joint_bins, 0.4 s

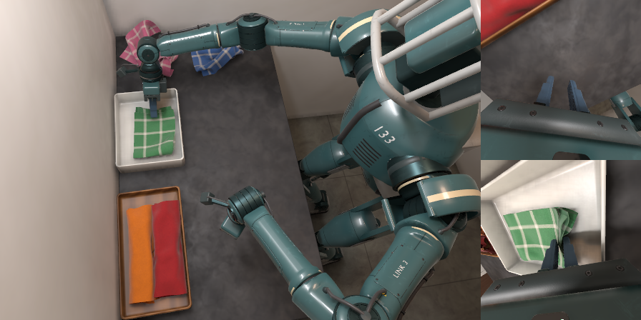R joints 68 30 -64 36 92 -77 -2, 626 -288 32, 9 41 -91, 3 -91 -41, 11. L joints 110 38 -118 111 -78 63 27, 424 123 134, 1 -13 -99, -64 -76 9, 29. Torso joints 324. Camera 511 372 1063, -12 -40 -91, -99 15 6

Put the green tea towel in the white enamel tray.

132 131 113 135 134 133 135 34 128 128 128 128 128 128 128 66 128
